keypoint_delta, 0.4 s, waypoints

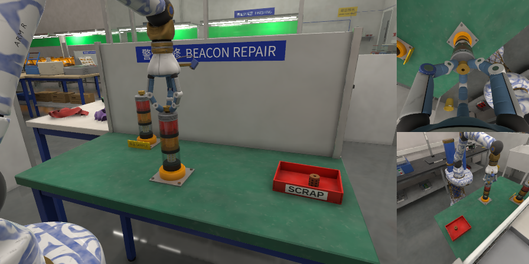R -97 159 687, 1 100 -1, -17 -1 -99, 21, tips 0 -18 146, 16 9 146, -15 10 146. Base. Camera 389, -1 33 94, 100 3 0

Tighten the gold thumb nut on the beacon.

R500500501506500481495500515t500509496i487495494m513491493 B501500500
